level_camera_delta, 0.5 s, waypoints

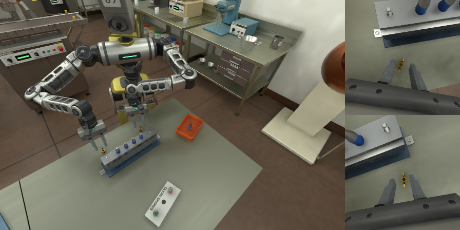R -322 686 425, 20 94 -28, -83 0 -56, 34. L -155 686 568, 11 94 -33, -95 0 -31, 34. Base. Camera 741, 3 73 68, 100 -4 0

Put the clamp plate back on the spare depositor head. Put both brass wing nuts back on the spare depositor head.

R500539499500499501500 L501539500500500501500 B500500500
